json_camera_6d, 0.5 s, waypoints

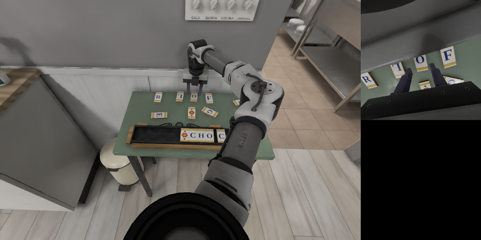R 69 -138 827, -1 64 77, 99 9 -7, 46. Camera 593, 0 -64 -77
{"arm": {"position": [0.069, -0.138, 0.827], "rotation": [0.117, -0.762, 0.637, 0.993, 0.093, -0.071], "gripper": 0.046}}

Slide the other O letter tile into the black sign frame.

{"arm": {"position": [0.070, -0.120, 0.852], "rotation": [0.126, -0.763, 0.634, 0.992, 0.099, -0.077], "gripper": 0.046}}
